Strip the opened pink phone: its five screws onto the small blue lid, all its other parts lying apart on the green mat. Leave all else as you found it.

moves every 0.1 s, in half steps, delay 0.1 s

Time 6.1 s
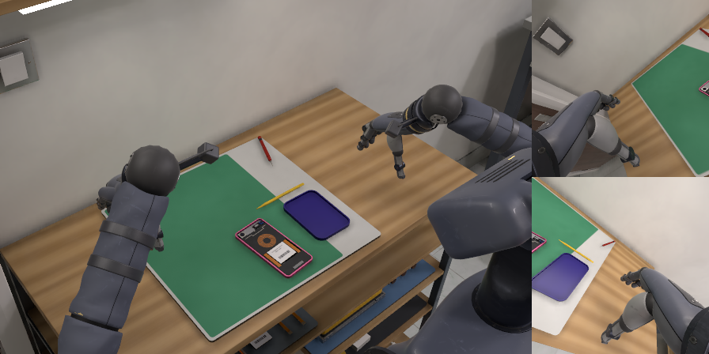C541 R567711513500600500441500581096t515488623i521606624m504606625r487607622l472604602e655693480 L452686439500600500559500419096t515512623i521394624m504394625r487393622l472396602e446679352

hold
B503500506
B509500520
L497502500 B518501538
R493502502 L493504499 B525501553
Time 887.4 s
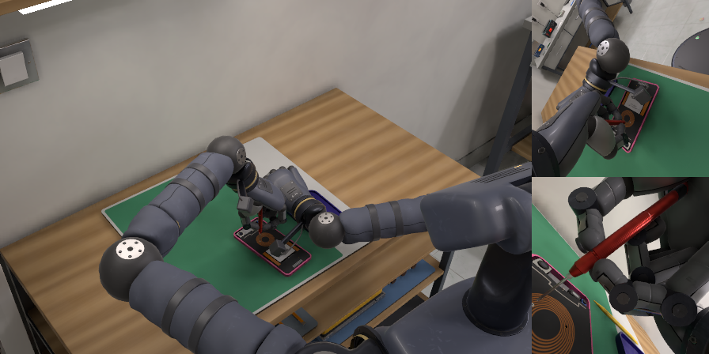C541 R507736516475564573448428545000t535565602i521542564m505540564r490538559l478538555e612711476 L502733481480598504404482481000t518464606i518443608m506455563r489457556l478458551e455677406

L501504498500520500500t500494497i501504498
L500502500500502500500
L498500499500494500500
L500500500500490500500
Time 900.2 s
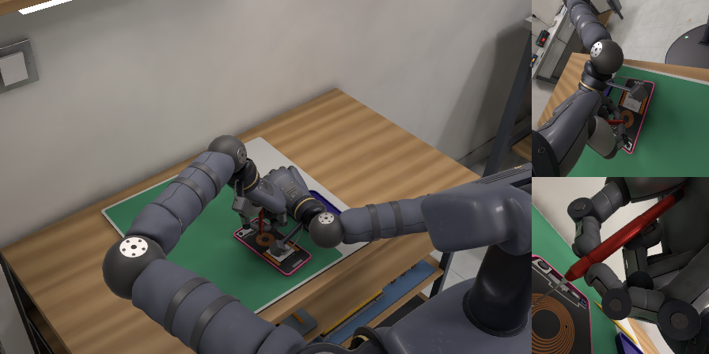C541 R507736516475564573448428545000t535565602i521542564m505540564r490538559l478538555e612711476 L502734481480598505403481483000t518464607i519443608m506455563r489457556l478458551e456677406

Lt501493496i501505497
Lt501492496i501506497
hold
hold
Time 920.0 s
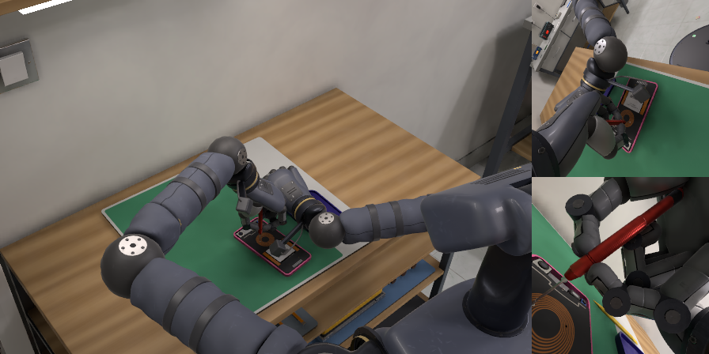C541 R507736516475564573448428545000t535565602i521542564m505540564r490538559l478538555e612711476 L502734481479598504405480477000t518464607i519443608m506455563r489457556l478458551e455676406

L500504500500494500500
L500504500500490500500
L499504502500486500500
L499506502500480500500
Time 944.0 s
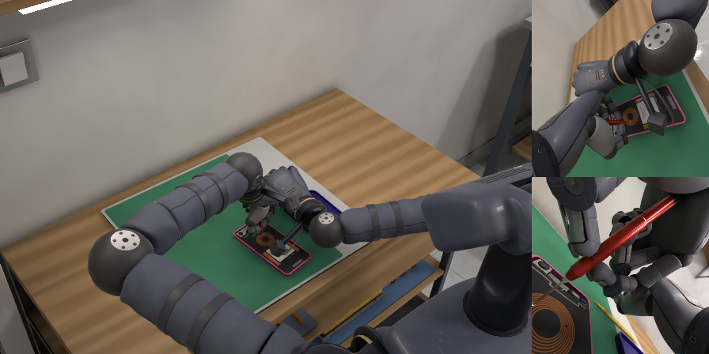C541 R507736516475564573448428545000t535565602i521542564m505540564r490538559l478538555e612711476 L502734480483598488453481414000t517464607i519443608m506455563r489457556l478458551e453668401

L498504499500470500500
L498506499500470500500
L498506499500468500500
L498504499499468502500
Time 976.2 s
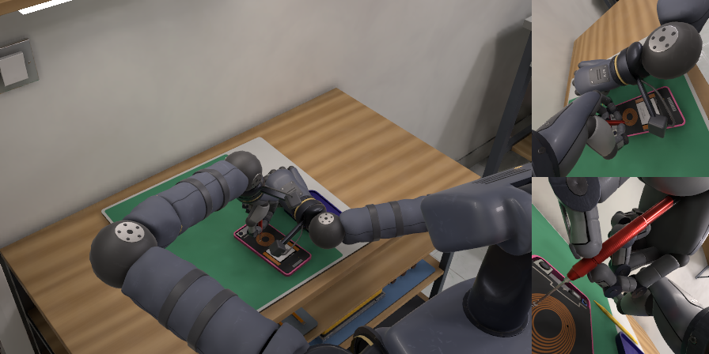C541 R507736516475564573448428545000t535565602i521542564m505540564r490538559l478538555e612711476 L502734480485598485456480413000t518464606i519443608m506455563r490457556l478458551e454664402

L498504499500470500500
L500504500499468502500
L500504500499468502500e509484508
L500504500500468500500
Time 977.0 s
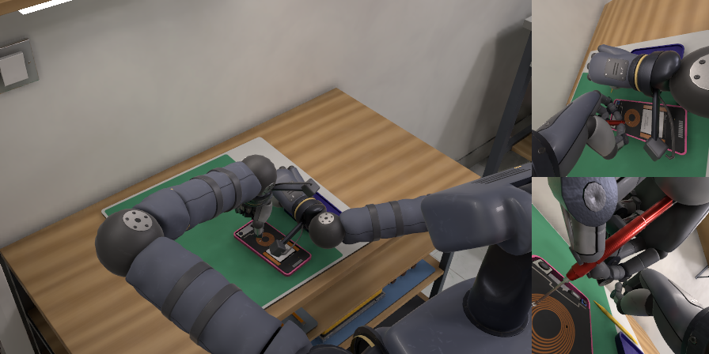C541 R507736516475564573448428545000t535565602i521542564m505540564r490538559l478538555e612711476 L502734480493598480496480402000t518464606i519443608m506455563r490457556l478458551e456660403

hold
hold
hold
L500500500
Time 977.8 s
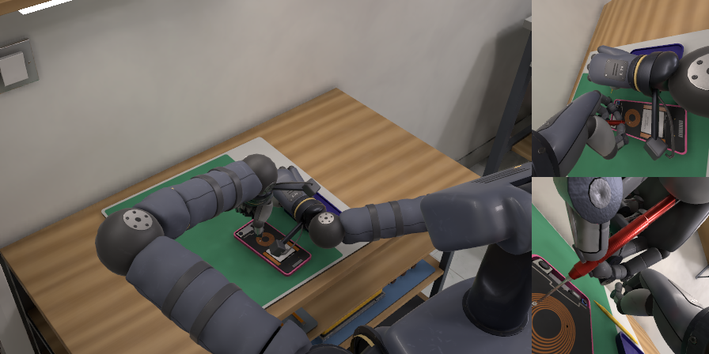C541 R507736516475564573448428545000t535565602i521542564m505540564r490538559l478538555e612711476 L502733480491598481491480402000t518464606i519443608m506455563r490457556l478458551e456660403

L502496501500570500500e489516491
L502498501500582500500
L502498501500588500500
L502500501500594500500
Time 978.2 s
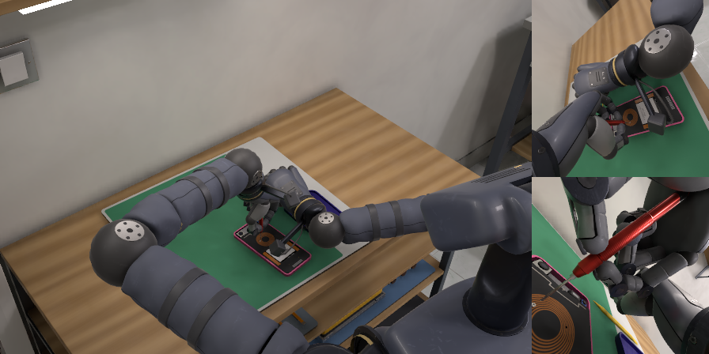C541 R507736516475564573448428545000t535565602i521542564m505540564r490538559l478538555e612711476 L502733480482598488442480421000t518464606i519443608m506455563r490457556l478458551e454664402

L500502500500596500500e507536519
L503502500500590500500
L503500500500578500500
L501502498501558498500
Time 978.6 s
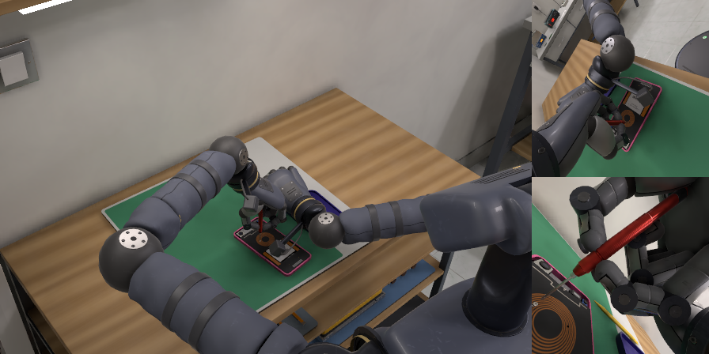C541 R507736516475564573448428545000t535565602i521542564m505540564r490538559l478538555e612711476 L502733481479598501405480475000t518464606i519443608m506455563r490457556l478458551e455672405

L501502498501540498500
L500502500500520500500
L500502500500504503500
L500502500500494503500
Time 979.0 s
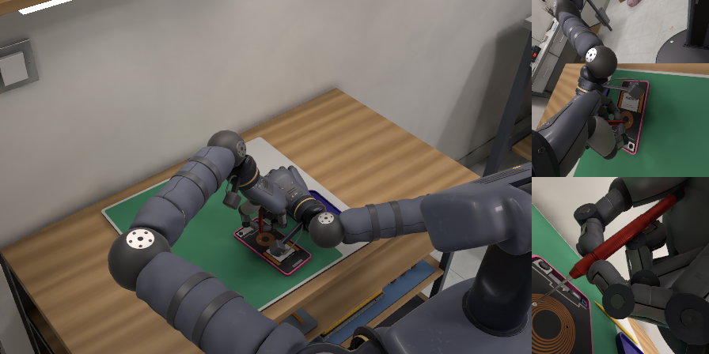C541 R507736516475564573448428545000t535565602i521542564m505540564r490538559l478538555e612711476 L503734481480598507402480498000t518464606i519443608m506455563r490457556l478458551e458675409

L500500500500490500500e497492495
L500500500500488500500e497490495
L500502500500488500500
L500502500500486500500
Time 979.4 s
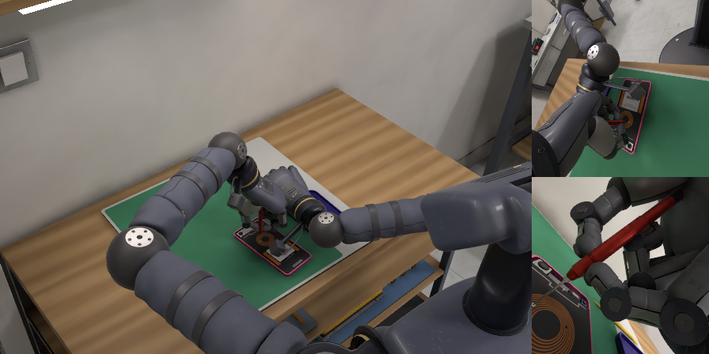C541 R507736516475564573448428545000t535565602i521542564m505540564r490538559l478538555e612711476 L503734481480598505402480491000t518464606i519443608m506455563r490457556l478458551e457674408

L500502500500486500500
L500502500500488500500
L498502499500490500500
L500502500500492500500
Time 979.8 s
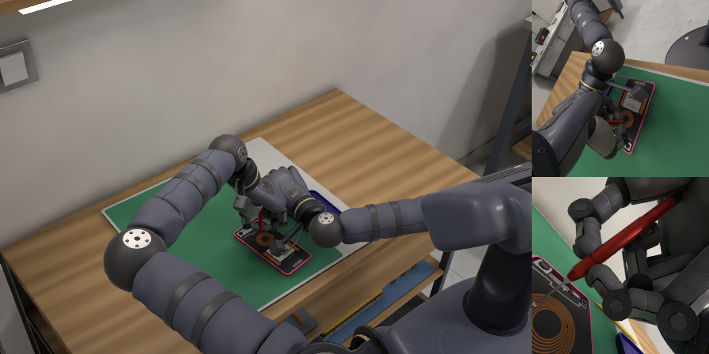C541 R507736516475564573448428545000t535565602i521542564m505540564r490538559l478538555e612711476 L502734481479598503404480482000t518464606i519443608m506455563r490457556l478458551e456674407

L500502500
hold
hold
hold
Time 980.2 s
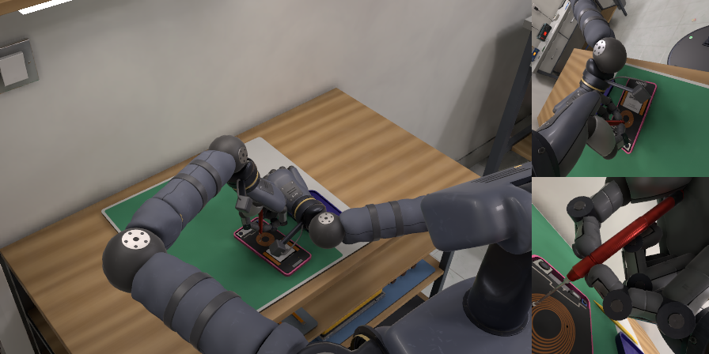C541 R507736516475564573448428545000t535565602i521542564m505540564r490538559l478538555e612711476 L502734481479598503404480480000t518464606i519443608m506455563r490457556l478458551e456674407

hold
hold
hold
L498502499500498500500
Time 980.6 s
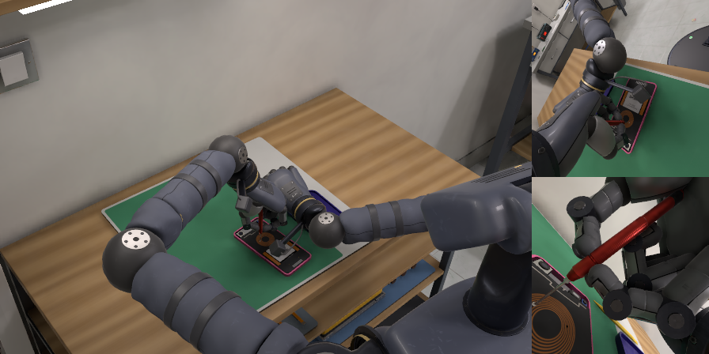C541 R507736516475564573448428545000t535565602i521542564m505540564r490538559l478538555e612711476 L502734481479598503404480480000t518464606i519443608m506455563r490457556l478458551e456674407

L498502499500496500500
L497502500500496500500
hold
hold
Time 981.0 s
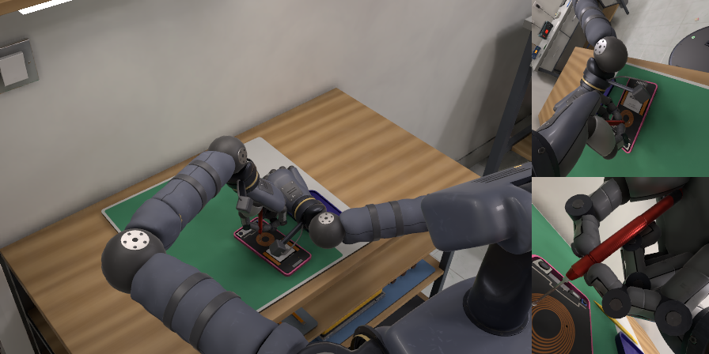C541 R507736516475564573448428545000t535565602i521542564m505540564r490538559l478538555e612711476 L502734481479598503405480477000t518464606i519443608m506455563r490457556l478458551e456674406

L500502500
hold
hold
hold
L500504500500496500500
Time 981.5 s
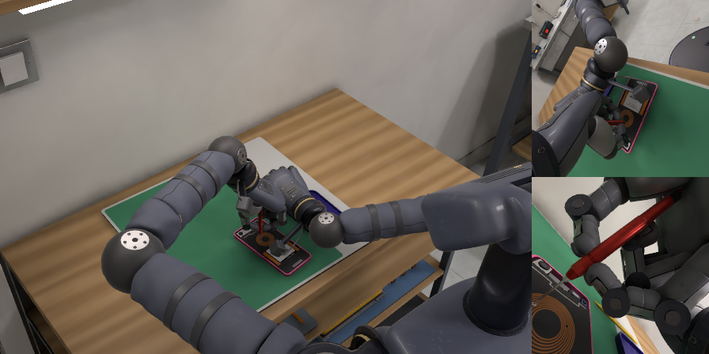C541 R507736516475564573448428545000t535565602i521542564m505540564r490538559l478538555e612711476 L502734481479598502405480477000t518464606i519443608m506455563r490457556l478458551e456674406

L500504500500490500500
L500504500500484500500
L500506500500480500500
L498506499500476500500
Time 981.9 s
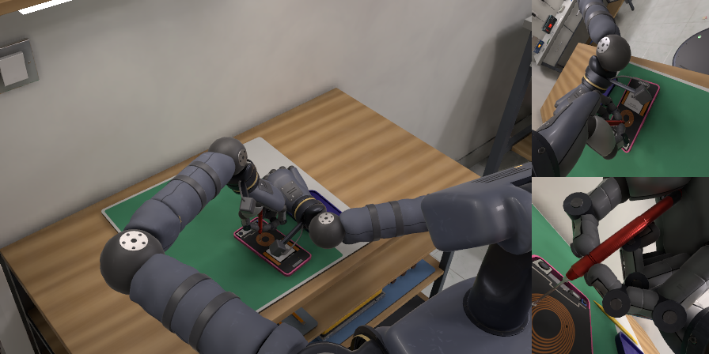C541 R507736516475564573448428545000t535565602i521542564m505540564r490538559l478538555e612711476 L502734481479598501406480470000t518464606i519443608m506455563r490457556l478458551e455673406

L498506499500472500500e495486491
L497506500500470500500
L499504502500470500500
L498504499499470502500
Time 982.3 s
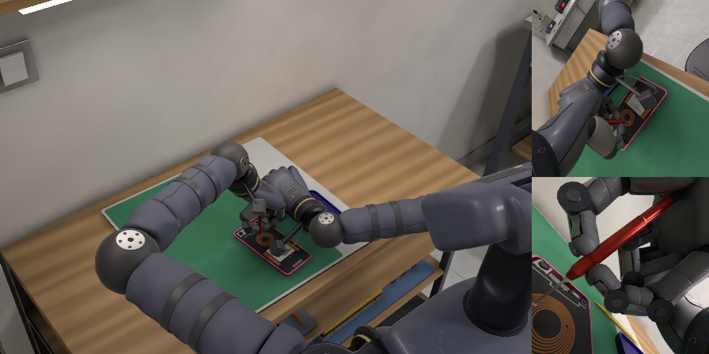C541 R507736516475564573448428545000t535565602i521542564m505540564r490538559l478538555e612711476 L502734480479598497414481452000t518464606i519443608m506455563r490457556l478458551e454671404

L498506499500468500500
L500506500500468500500
L498504499500470500500
L497504500500470500500e501480496
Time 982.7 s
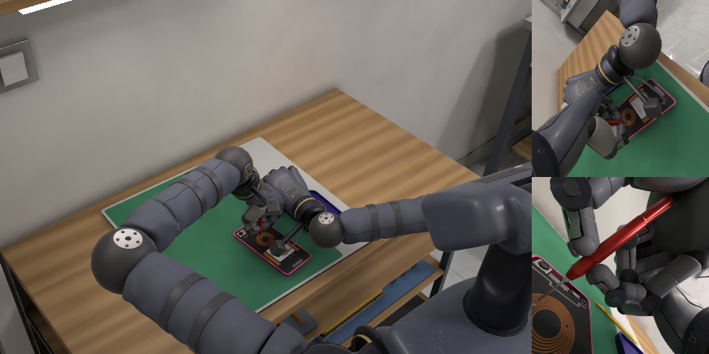C541 R507736516475564573448428545000t535565602i521542564m505540564r490538559l478538555e612711476 L502734480481598492428480434000t518464606i519443608m506455563r490457556l478458551e454668402

L500506500500470500500
L500504500500470500500
L498504499500468500500
L498506499500468500500
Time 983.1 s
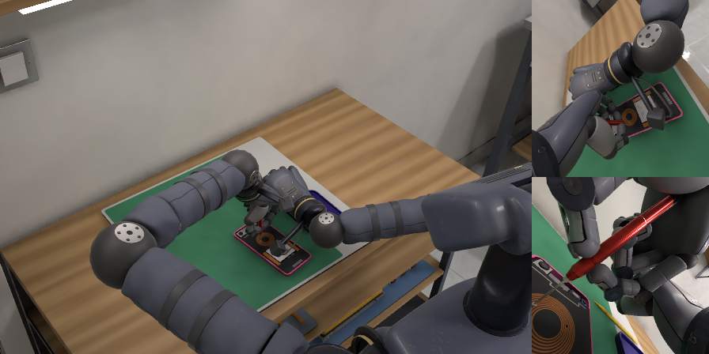C541 R507736516475564573448428545000t535565602i521542564m505540564r490538559l478538555e612711476 L502734480483598488444481419000t518464606i519443608m506455563r490457556l478458551e454665402

L500506500499470502500
L500504500499470502500
L500504500500470500500
L500504500500470500500
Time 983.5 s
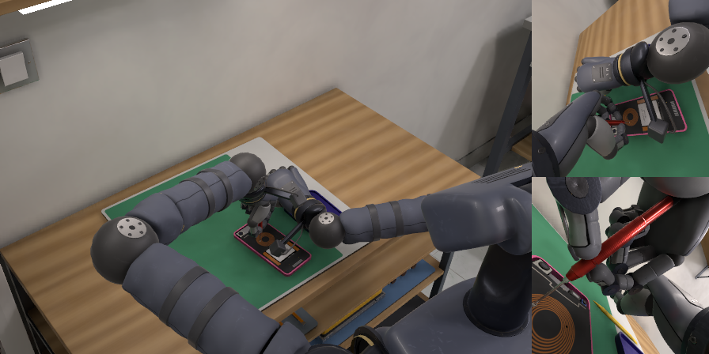C541 R507736516475564573448428545000t535565602i521542564m505540564r490538559l478538555e612711476 L502734480486598484464480409000t518464606i519443608m506455563r490457556l478458551e455662402

L500504500500468500500e509486508
L500504500500468500500
L500504500500470500500
L500504500500478500500
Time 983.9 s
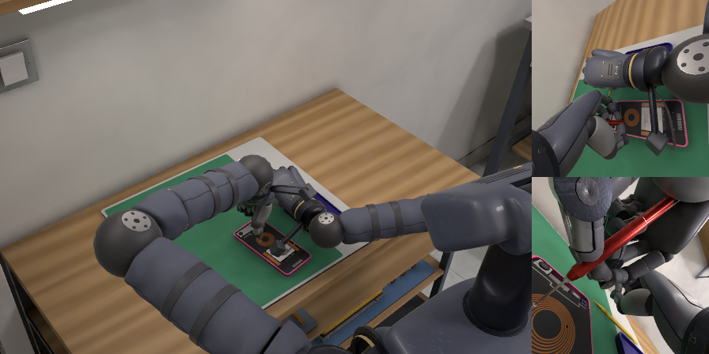C541 R507736516475564573448428545000t535565602i521542564m505540564r490538559l478538555e612711476 L502734480490598482486481403000t518464606i519443608m506455563r490457556l478458551e456660403

L500504500499484502500
hold
hold
hold
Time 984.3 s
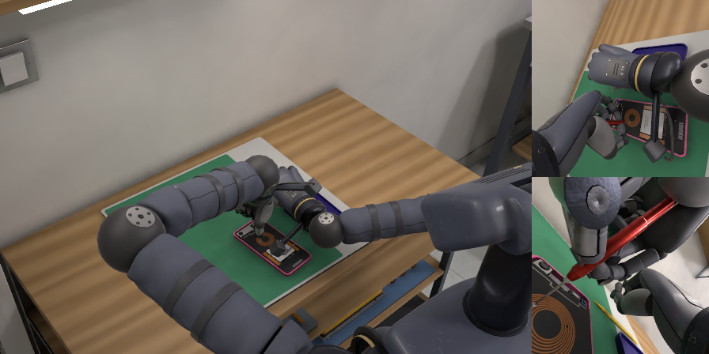C541 R507736516475564573448428545000t535565602i521542564m505540564r490538559l478538555e612711476 L502734480492598480498480402000t518464606i519443608m506455563r490457556l478458551e457659404

hold
hold
hold
hold
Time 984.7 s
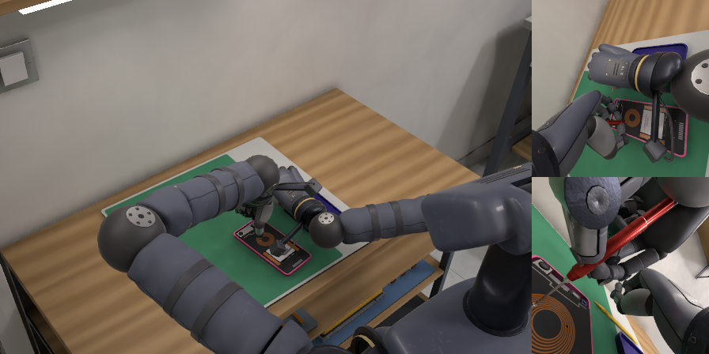C541 R507736516475564573448428545000t535565602i521542564m505540564r490538559l478538555e612711476 L502734480492598480498480402000t518464606i519443608m506455563r490457556l478458551e457659404

L500504500500494500500
L500504500500490500500
L500504500500484500500
L500504500498480499500
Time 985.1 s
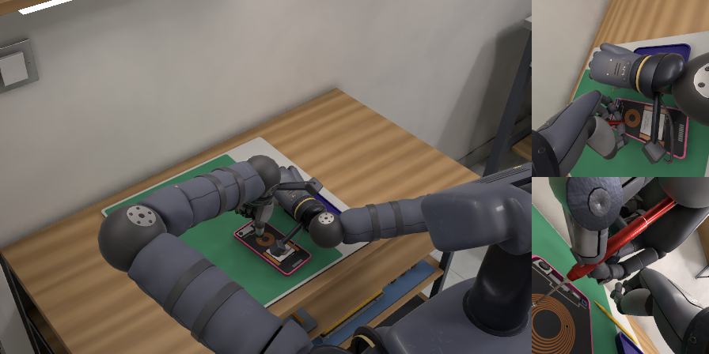C541 R507736516475564573448428545000t535565602i521542564m505540564r490538559l478538555e612711476 L502734480493598480502480402000t518464606i519443608m506455563r490457556l478458551e457659404

L500504500500474500500e511490509
L500504500500470500500
L501504498500468500500
L500504500500468500500
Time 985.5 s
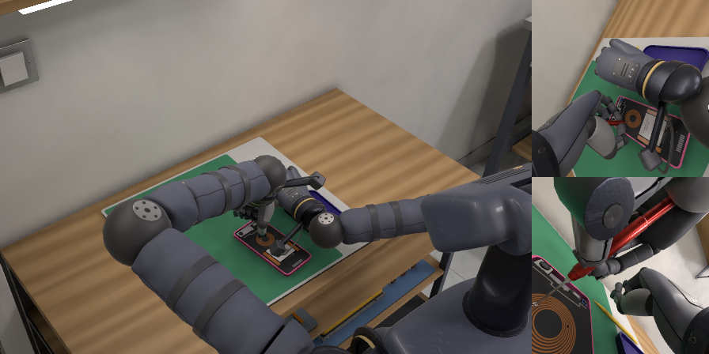C541 R507736516475564573448428545000t535565602i521542564m505540564r490538559l478538555e612711476 L502734479497598479520480404000t518464606i519443608m506455563r490457556l478458551e459657406

L500504500500468500500
L501504498500468500500
L501504498500468500500
L500504500499468502500e517492517
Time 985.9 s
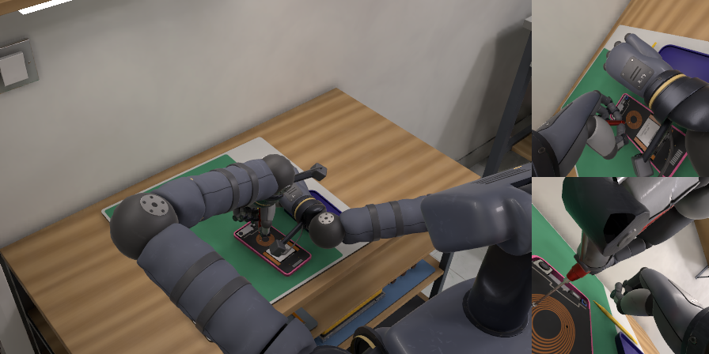C541 R507736516475564573448428545000t535565602i521542564m505540564r490538559l478538555e612711476 L502734479502598480542481412000t518464606i519443608m506455563r490457556l478458551e461657408

L500504500497468500500
L501506498498468499500
L501506498500468500500
L501504498500468500500
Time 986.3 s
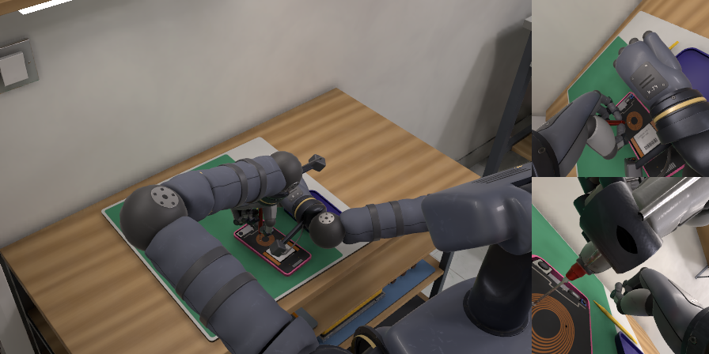C541 R507736516475564573448428545000t535565602i521542564m505540564r490538559l478538555e612711476 L502734479507598480562480424000t518464606i519443608m506455563r490457556l478458551e464656411

L503504500500468500500
L503506500499468502500
L501504498499468502500e518496515
L501504498498468499500
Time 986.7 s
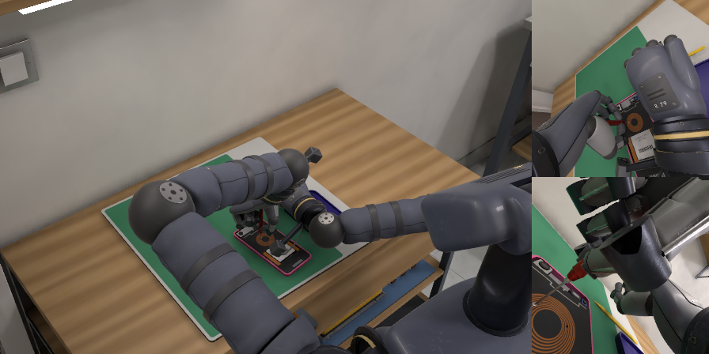C541 R507736516475564573448428545000t535565602i521542564m505540564r490538559l478538555e612711476 L503734479511598483578481441000t518464606i519443608m506455563r490457556l478458551e467656414

L501506498498468499500
L501506498500468500500
L503504500500468500500
L503504500498468499500
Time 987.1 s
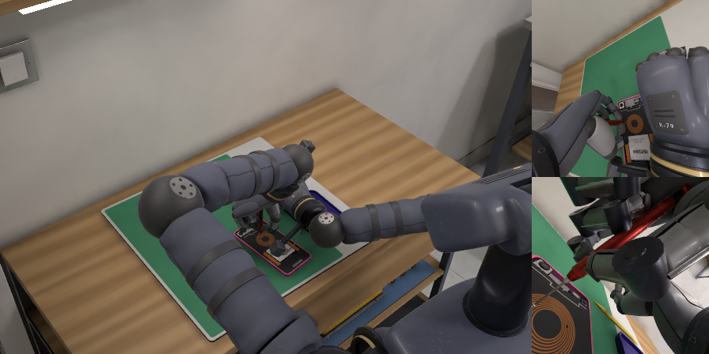C541 R507736516475564573448428545000t535565602i521542564m505540564r490538559l478538555e612711476 L503734479515598486590480461000t518464606i519443608m506455563r490457556l478458551e470656416

L500506500498470499500
L501504498500470500500e515498513
L503504500500468500500
L503506500499468502500
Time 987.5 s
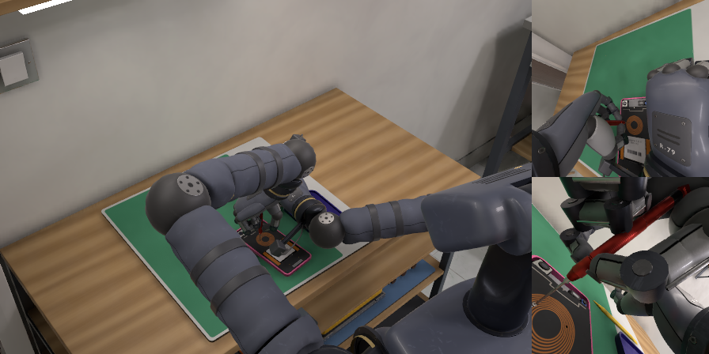C541 R507736516475564573448428545000t535565602i521542564m505540564r490538559l478538555e612711476 L503734479518598490597480483000t518464606i519443608m506455563r490457556l478458551e472656419

L503504500498468499500
L500504500498468499500
L500506500500468500500
L503504500500470500500
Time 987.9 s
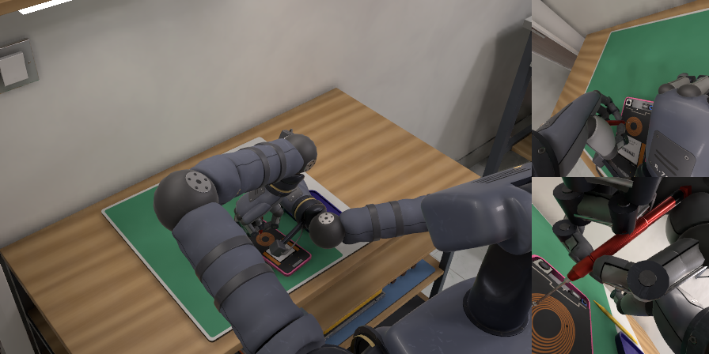C541 R507736516475564573448428545000t535565602i521542564m505540564r490538559l478538555e612711476 L503734479520598494598480507000t518464606i519443608m506455563r490457556l478458551e475657421

L503504500500476500500
L500506500498482499500
L500504500498490499500
hold
